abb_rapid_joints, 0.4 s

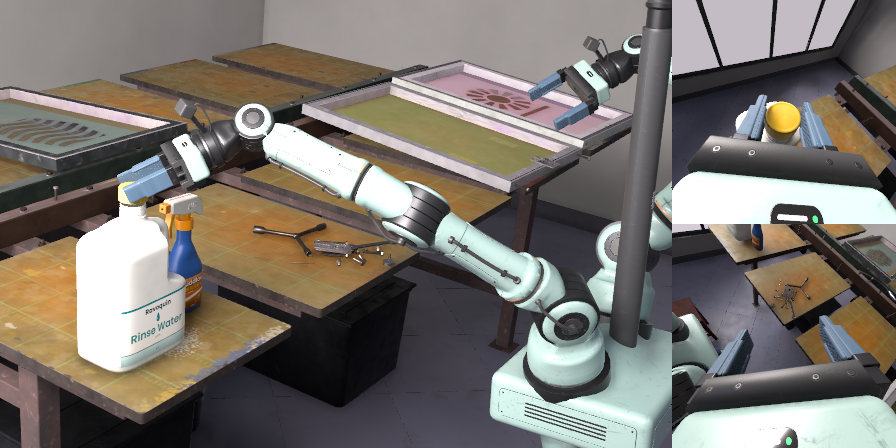R joints 3 -39 -12 109 26 75 87, 215 -247 344, 58 60 -55, 81 -48 34, 94. L joints 39 40 58 35 79 -57 47, 558 624 296, 53 74 -42, 81 -58 0, 47. Torso joints 329. Camera -521 1710 868, 49 -78 -37, -82 -56 8
T_ROB_R: MoveAbsJ [2.5,-38.8,-12.3,108.9,26.2,75.1,86.7], vmax, fine, tool0;
T_ROB_R: g_MoveTo 94.0;
T_ROB_L: MoveAbsJ [38.7,39.8,57.7,35.4,78.9,-57.1,47.4], vmax, fine, tool0;
T_ROB_L: g_MoveTo 46.6;
Set_torso [329.1];

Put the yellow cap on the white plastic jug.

T_ROB_L: MoveAbsJ [40.8,38.9,57.6,38.9,78.9,-56.6,49.9], vmax, fine, tool0;
T_ROB_L: g_MoveTo 36.6;
